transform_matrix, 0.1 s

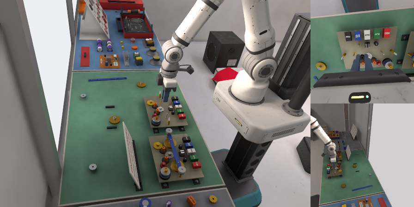R 434 -83 79, 0 0 -100, 18 98 0, 12. Base. Camera 852 659 730, -35 -69 -63, -92 37 10
matrix: -0.983 0.181 -0.004 0.434 0.181 0.983 -0.001 -0.083 0.003 -0.002 -1.000 0.079; gripper: 0.012
base: 0.000 0.000 0.000

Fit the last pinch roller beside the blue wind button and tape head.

matrix: -0.983 0.181 -0.009 0.410 0.181 0.983 -0.002 -0.086 0.008 -0.004 -1.000 0.074; gripper: 0.000
